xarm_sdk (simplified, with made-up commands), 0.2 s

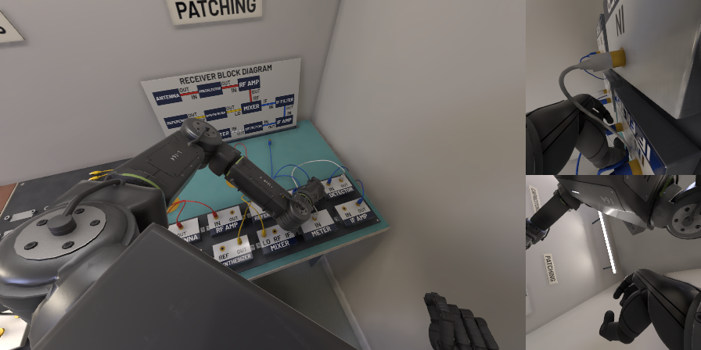R 277 -188 1086, 91 42 8, -24 35 91, 12, tips 14 22 90, 14 57 91, 5 36 63, -8 34 55, -18 33 50. L 512 75 892, 66 49 -57, -63 77 -7, 15, tips 15 -19 91, 14 -58 92, 5 -36 60, -8 -35 54, -18 -33 49. Base. Head 29 53. Camera 116 35 1446, 53 29 -80, 48 -88 0
right.set_servo_cartesian([276.6, -187.9, 1086.4, 84.9, 24.5, 112.6])
right.set_gripper_position(129)
right.move_thumb(14.1, 21.9, 90.4)
right.move_index(14.3, 57.0, 91.3)
right.move_middle(5.3, 36.4, 62.8)
right.move_ring(-8.2, 33.8, 55.4)
right.move_little(-18.0, 32.6, 50.1)
left.set_servo_cartesian([511.7, 74.9, 892.0, -172.7, 55.0, -134.9])
left.set_gripper_position(158)
left.move_thumb(14.9, -19.3, 90.9)
left.move_index(14.2, -57.8, 92.0)
left.move_middle(5.2, -36.0, 59.8)
left.move_ring(-8.3, -34.6, 53.7)
left.move_little(-18.2, -33.2, 49.2)
base.move(0.0, 0.0, 0.0)
head.move(28.5, 53.1)

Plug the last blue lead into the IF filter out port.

right.set_servo_cartesian([277.1, -187.8, 1086.1, 84.9, 24.6, 112.6])
right.move_thumb(14.0, 21.3, 90.5)
right.move_index(14.2, 56.9, 91.3)
right.move_middle(5.3, 36.4, 63.2)
right.move_ring(-8.3, 34.0, 54.8)
right.move_little(-17.7, 32.6, 49.4)
left.set_servo_cartesian([511.9, 75.3, 891.5, -172.6, 54.9, -134.8])
left.set_gripper_position(174)
left.move_thumb(15.7, -17.9, 91.1)
left.move_index(14.3, -57.6, 92.1)
left.move_middle(5.2, -37.0, 63.8)
left.move_ring(-8.3, -34.9, 53.9)
left.move_little(-17.7, -33.1, 48.6)
base.move(0.1, 0.0, 0.0)
